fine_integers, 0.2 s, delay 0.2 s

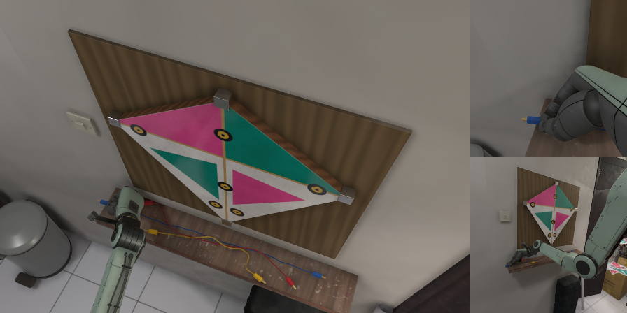R 668 184 860, 7 67 -74, 99 -14 -3, 0, tips 19 47 149, 23 60 150, 8 52 81, -13 49 73. Camera 204 -341 2106, 50 14 -85, 26 -97 0
66819,18368,86003,-19346,-16547,-7160,0,1886,4716,14901,2265,6027,14981,794,5236,8117,-1309,4887,7288

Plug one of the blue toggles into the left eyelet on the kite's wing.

66841,20338,86086,-19010,-16842,-7024,0,2119,6002,14435,2511,4763,14491,795,5362,7707,-1412,5032,6910
